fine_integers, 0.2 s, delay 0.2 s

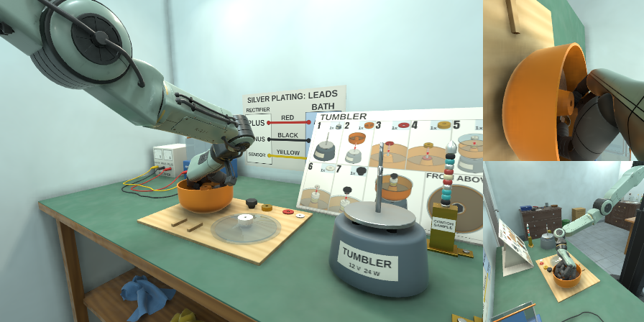R 721 339 45, 51 43 -74, -64 77 0, 7, tips 23 37 129, 24 72 131, 8 54 75, -13 51 67. Camera 334 -336 272, 59 79 -18, 79 -61 -4
72114,33855,4497,-8319,22840,3218,724,2251,3683,12877,2391,7231,13074,817,5404,7531,-1339,5087,6728

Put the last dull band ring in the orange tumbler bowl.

72115,33862,4494,-8320,22850,3214,838,2258,3575,12885,2392,7327,13074,817,5407,7522,-1339,5096,6725
